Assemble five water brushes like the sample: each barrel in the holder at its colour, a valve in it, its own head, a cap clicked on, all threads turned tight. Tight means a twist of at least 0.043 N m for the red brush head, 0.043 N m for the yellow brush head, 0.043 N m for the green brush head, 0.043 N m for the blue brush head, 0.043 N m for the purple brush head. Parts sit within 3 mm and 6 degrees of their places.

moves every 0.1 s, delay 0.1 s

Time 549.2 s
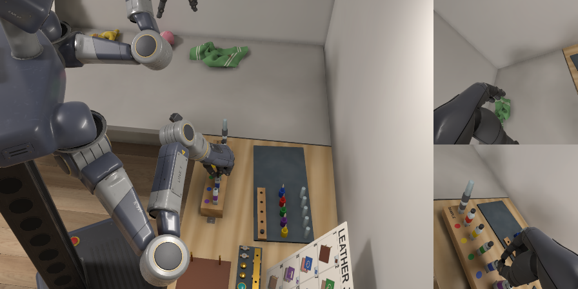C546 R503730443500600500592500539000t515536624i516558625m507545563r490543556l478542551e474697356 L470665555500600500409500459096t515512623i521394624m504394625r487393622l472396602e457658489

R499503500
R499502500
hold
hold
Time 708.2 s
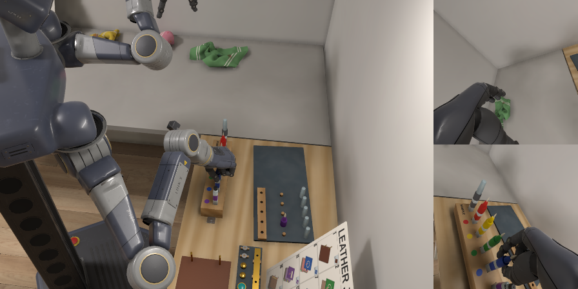C546 R503732442500600500584500554000t505537623i526555625m506545570r490542561l479541556e467704354 L470665555500600500409500459096t515512623i521394624m504394625r487393622l472396602e457658489

R499500500t511508498i496491496
Ri495491496
Rt511510496
Rt511511496i495489496
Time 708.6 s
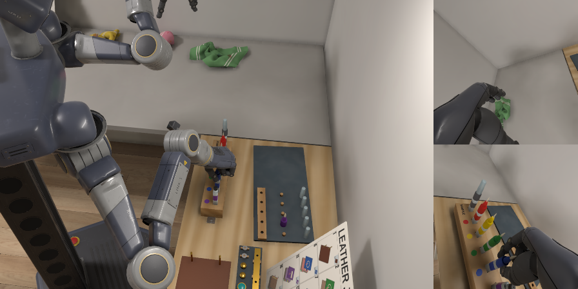C546 R503732442500600500584500554002t509534624i524557626m506545570r490542561l479541556e467704354 L470665555500600500409500459096t515512623i521394624m504394625r487393622l472396602e457658489

Rt510512495i496488495
Rt509513495
hold
Rt502499500i499502500
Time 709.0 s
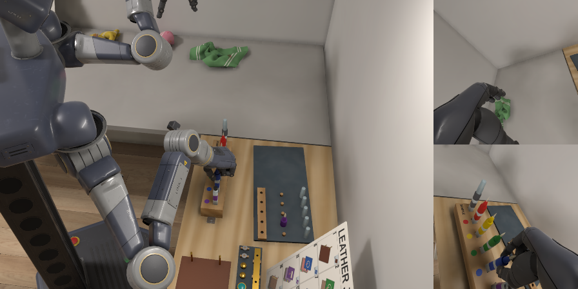C546 R503732442500600500584500554005t516532624i517559626m506545570r490542561l479541556e467704354 L470665555500600500409500459096t515512623i521394624m504394625r487393622l472396602e457658489

Rt500496500i498505500
Rt498496500i499505500
Rt494497500i504503500
Rt489501500i510499500
